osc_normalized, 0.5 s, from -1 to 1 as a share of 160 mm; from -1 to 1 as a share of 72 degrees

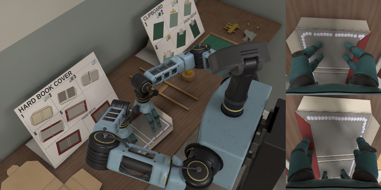R 410 -110 26, -11 3 -99, -97 24 11, 112, tips 19 -65 131, 19 65 132, -19 65 131, -19 -66 131. L 440 35 17, 0 0 -100, 97 -23 0, 55, tips 18 36 131, 19 -35 131, -19 -36 131, -19 36 131. Base. Camera -27 714 1205, 32 -59 -74, -88 -48 0

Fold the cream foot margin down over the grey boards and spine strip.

[-0.374, 0.107, 0.030, -0.045, -0.176, -0.015, -1.00, 0.000, -0.007, -0.002, 0.000, 0.006, 0.003, 0.000, 0.000, 0.000, 0.000, -0.008, -0.001, 0.000, 0.000, 0.000, 0.000, 0.000, 0.000, 0.06, 0.007, -0.006, -0.001, 0.000, 0.000, 0.000, 0.000, 0.000, 0.000, 0.000, -0.006, 0.001, 0.000, 0.000, 0.000]
